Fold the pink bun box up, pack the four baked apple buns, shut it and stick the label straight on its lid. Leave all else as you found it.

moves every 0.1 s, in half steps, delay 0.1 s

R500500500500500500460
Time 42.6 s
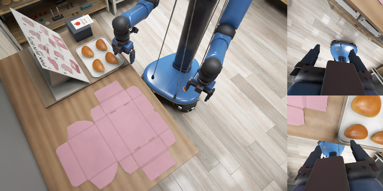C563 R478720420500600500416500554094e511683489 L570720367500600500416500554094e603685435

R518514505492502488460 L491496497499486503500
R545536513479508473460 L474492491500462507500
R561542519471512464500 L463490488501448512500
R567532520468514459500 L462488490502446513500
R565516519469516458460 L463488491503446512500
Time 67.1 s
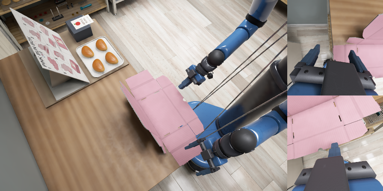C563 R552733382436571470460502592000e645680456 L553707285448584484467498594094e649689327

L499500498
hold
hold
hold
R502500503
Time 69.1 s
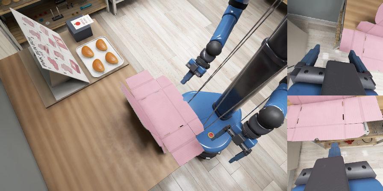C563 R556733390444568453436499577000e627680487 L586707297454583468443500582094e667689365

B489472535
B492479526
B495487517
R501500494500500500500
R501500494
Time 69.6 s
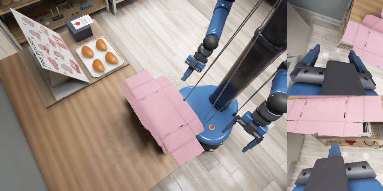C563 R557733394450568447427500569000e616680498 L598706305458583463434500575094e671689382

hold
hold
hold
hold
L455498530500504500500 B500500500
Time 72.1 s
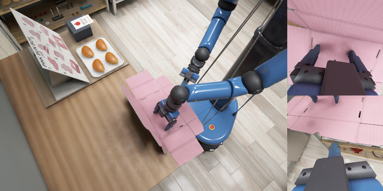C563 R553746382454559433418500557000e616684487 L527739338477596486449500586094e618680361

R491500494500500500500
hold
hold
hold
hold
R495502496
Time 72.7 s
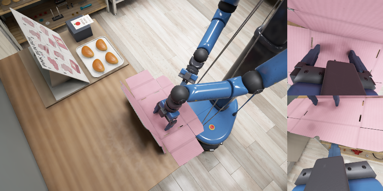C563 R552746380454558433417500556000e616685485 L527739338477596486449500586094e618680360

R492502496
R492502496
hold
hold
R500472493502500499500
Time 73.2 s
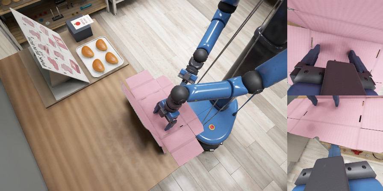C563 R551746380454558433418500557000e615685485 L527739338477596486449500586094e618680360

R502444489503502498500
R493438483508502494500
R479440476515500490500
R466448470517498486500
R455460465519498485500
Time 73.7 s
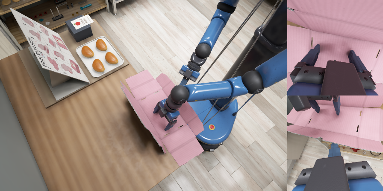C563 R550733377457567439418500557000e614686483 L527739338477596486449500586094e618680360

R446474462518498488500
R437490460517500489500
R437508460522500486500
R439520464527500482500
R445524465524500482500
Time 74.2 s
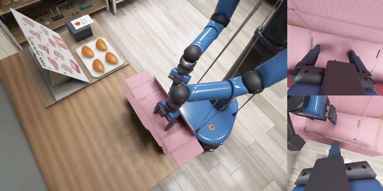C563 R537729369467582454418499557000e603690463 L527739338477596486449500586094e618680360

R452524467520498484500
R462516472513498491500
R470510477505500497500
R478510481
R487506487497500502500
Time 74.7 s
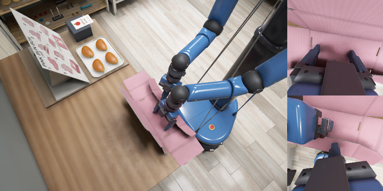C563 R529733364476591466418500557000e591689447 L526739338476596485448500585094e618680360

R508494502488500508500
R531484518480500513500
R549482530473500518500
R555484535470500520500
R558492536475500517500
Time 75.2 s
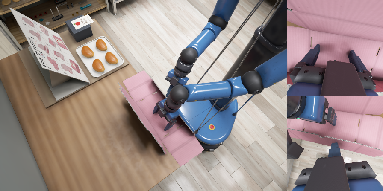C563 R537729369466581452418500557000e600690458 L526739338477596486448500585094e618680360

R554502531482500512500
R531506518
R508504504
R497502499500498500500
hold
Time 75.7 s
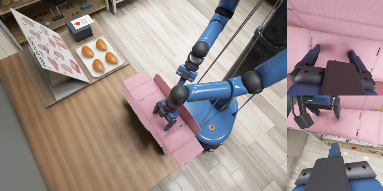C563 R547729374461572443418500557000e611688476 L526739338476596486448500585094e618680360

hold
R475464517507482500500
R450430536513466498500
R427436546512472489500
R412460549507488478500
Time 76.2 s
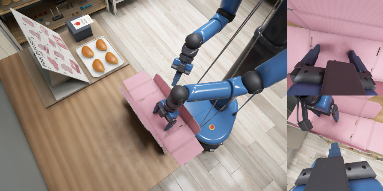C563 R542721379468575442411498546000e612689472 L526739338476596486448500585094e618680361

R412482545500510468500
R422500538498528461500
R432508531494536458500
R433508526492540460500
R432508521492540460500
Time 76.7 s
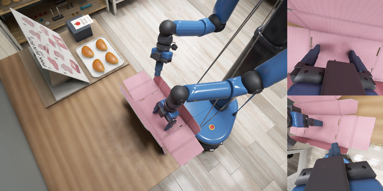C563 R519717391487581443424528558000e598690457 L526739338477596486448500585094e618680361

R426512518492538462500
R410520512490530468500
R394528504490520478500
R388540491489512488500
R389548478491506497500
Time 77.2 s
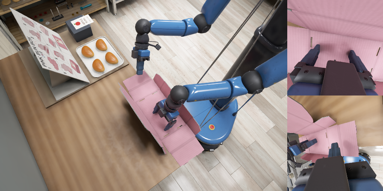C563 R495722394494579438454553571000e577687452 L526739338477596486448500585094e618680361

R395546458491502501500
R404540436493502504500
R425534413496504505500
R450528401498504504500
R486524408
